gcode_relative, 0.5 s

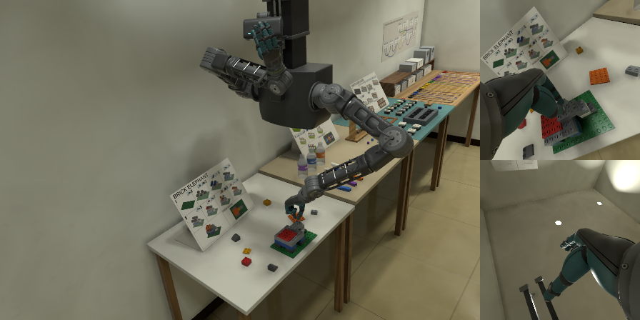R 396 159 1702, 11 -41 91, 63 73 25, 96, tips 15 -12 123, 21 106 124, 4 106 125, -13 107 122. L 261 189 887, 0 1 -100, -3 100 1, 0, tips 15 -37 124, 16 -56 126, 6 -44 73, -10 -40 66. Base. Camera 1350 999 1862, -62 -64 -44, -68 73 -11

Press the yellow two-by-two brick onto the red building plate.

T2 G91 G1 X0.0 Y0.0 Z0.0 A0.0 B0.0 C0.0 S34.1
T2 M100 (thumb) -1.1 28.4 2.6
T2 M100 (index) 1.1 -27.9 2.6
T2 M100 (middle) -1.5 -16.2 35.5
